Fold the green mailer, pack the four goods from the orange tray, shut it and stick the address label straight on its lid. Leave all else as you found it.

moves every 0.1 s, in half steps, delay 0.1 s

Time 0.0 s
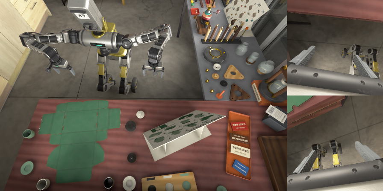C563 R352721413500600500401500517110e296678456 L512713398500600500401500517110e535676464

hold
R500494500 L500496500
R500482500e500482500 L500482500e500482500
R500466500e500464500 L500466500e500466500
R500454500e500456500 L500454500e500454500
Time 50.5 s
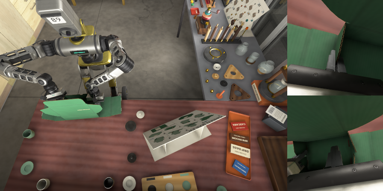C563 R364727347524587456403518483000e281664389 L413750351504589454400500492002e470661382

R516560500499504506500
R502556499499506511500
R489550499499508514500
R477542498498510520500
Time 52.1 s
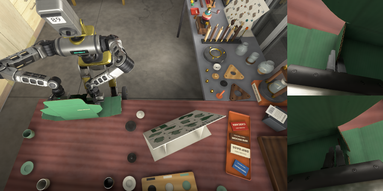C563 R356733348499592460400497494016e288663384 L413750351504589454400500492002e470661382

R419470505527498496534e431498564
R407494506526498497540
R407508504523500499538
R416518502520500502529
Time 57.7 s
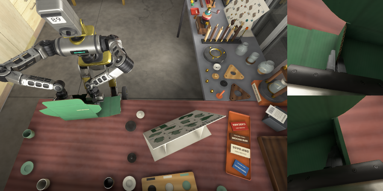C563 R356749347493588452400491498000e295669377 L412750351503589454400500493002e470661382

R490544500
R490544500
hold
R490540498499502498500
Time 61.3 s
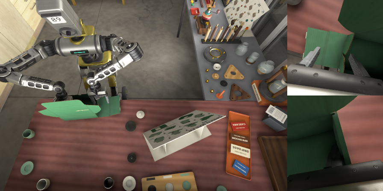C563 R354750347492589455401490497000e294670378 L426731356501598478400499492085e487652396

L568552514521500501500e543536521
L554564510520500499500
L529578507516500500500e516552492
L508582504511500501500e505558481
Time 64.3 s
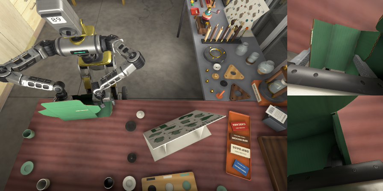C563 R354750347492589454401490497000e294670378 L424744357499600493400498491110e484663389

L494514502504500489490
L491502502503500485490
L487490500504500479481
L484480500505500475500
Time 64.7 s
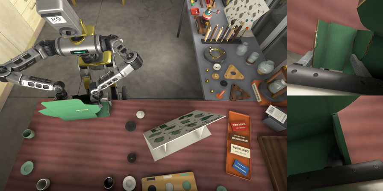C563 R354750347492589454401490497000e293670378 L422743357504600494400504491076e479661387

L479472499503500475483
L475470497503498475500
L477478498502498480500
L486490499501500492497
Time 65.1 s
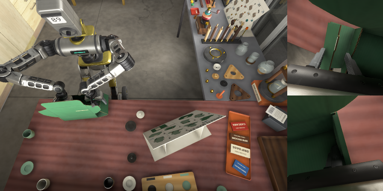C563 R354750347492589454401490497000e293670378 L418737357523597497403522490057e467657382

hold
hold
hold
L462486492490502513524
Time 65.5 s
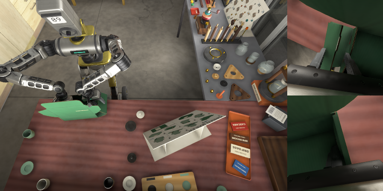C563 R354750347492589454401490497000e293670378 L417737357525597497404525490054e466656382

L429470486481504524522e491480505
L425468484474504529500
L440474484473504527510
L452482485473506527500
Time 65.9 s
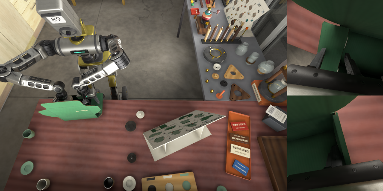C563 R354750347492589454401490498000e294670378 L405731355509598482401508490054e466652384

L453488484472508526485
L452502482471508521500
L455516480471508518485
L470534483476506512500
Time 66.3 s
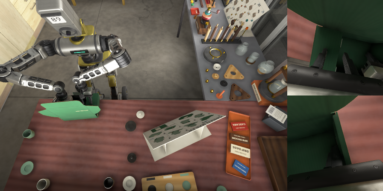C563 R354750347492589454401490498000e294670378 L395729352492592461401489496032e466653384

L493548485484504506470e491518489
L517556489493498495500
L535556492500494487500
L539548494500490482500
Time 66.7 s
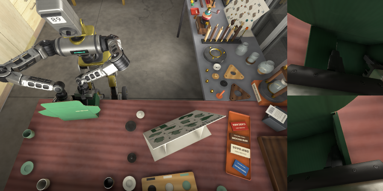C563 R354750347492589454401490498000e294670378 L394737350489587453401487499000e464656382

L537538498502488477500
L536526499502488477500
L534514501502490483500
L524508501501494489500
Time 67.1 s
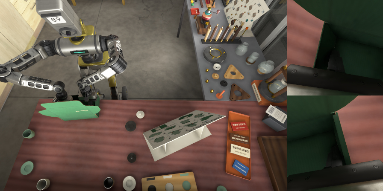C563 R354750347492589454401490498000e294670378 L402745350506588453400502491000e460659380

L514504499
hold
hold
hold
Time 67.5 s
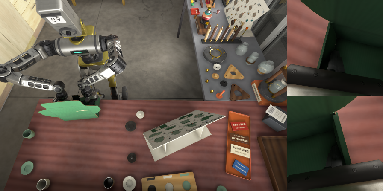C563 R354750347492589454401490497000e294670378 L404746350509588454401505489000e459659379

hold
hold
hold
hold
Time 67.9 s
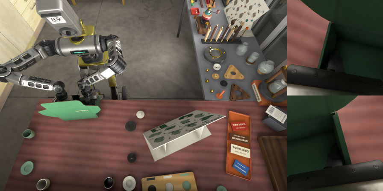C563 R354750347492589454401490497000e294670378 L404746350509588454401505489000e459659379

hold
hold
hold
hold
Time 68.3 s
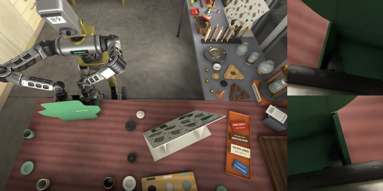C563 R354750347492589454401490497000e294670378 L404746350510588454401505489000e459659379

L506500498500498497500
L514502499501496494500
L523504499501496492500
L526504500e503492503
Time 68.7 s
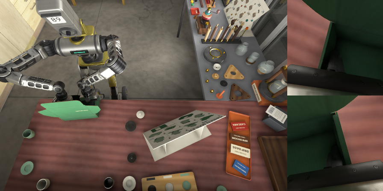C563 R354750347492589454401490497000e294670378 L405746350511588454401507488000e459659379

L523502499
L519506498
L515512496
L512520495
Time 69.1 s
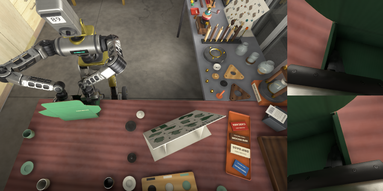C563 R355750347492589454401490497000e294670377 L407747351512588454401508488000e460658380

L510532497
L512540498
L510544497
L510542497
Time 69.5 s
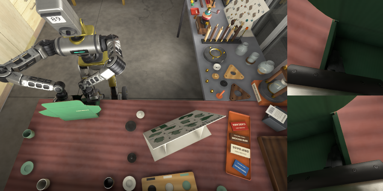C563 R355750347492589454401490497000e294670377 L407749351514588454401509487000e458660379

hold
hold
hold
R518514478 L532520473
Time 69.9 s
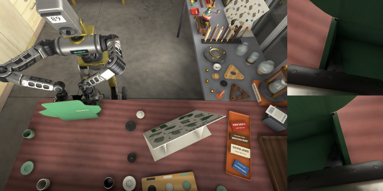C563 R355750347492589454401490497000e294670377 L407750351515589456401510487000e458660378

R541506456 L556506452
R557508440 L573502438e566510518
R555506447e555504476 L571504442e565520516
R552506450e555504478 L568506444e560524516
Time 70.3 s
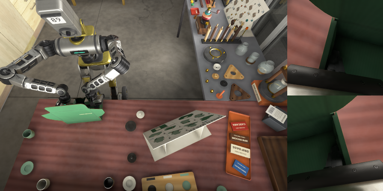C563 R364749339492589454401490498000e305670372 L417750343514589457401509488000e469662381

R552508447 L569506446e558530517
R552508447 L569506446e555526520
R552504453 L562504449
R547488475 L524488470
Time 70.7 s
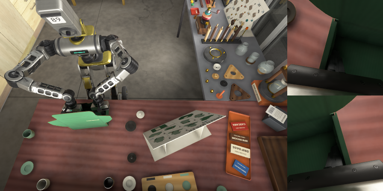C563 R376749328492588454400490498000e318672368 L429749332514589456401509487000e478666385

R540468498 L488468492
R529442513505496493500 L474440509504502507500
R512424521515492490500 L485422520513504513500
R502418522518492488500 L495416522517506514500
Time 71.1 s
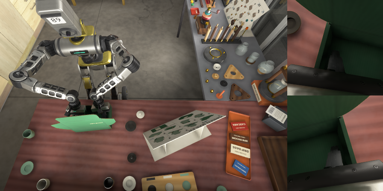C563 R383740328495590456400493496000e318667369 L428740331511590458401507488000e481661387

R498422520518492488510 L496420527517506514512e527466532
R491438523513494494508 L496430542518508509500
R484454528509498498507 L497440559518512500510
R481462531 L500458567517520496500
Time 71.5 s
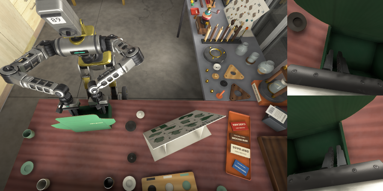C563 R383726332503594466400500491006e313662371 L427725337502595468400500493012e485656393

R480462532501502502507 L502474568515526496508
R481464534498502501500 L503484567512528495500
R483464532497502500507 L505486566512530495507e520492525
R481464534497500500500 L505488566512530495500e517490524
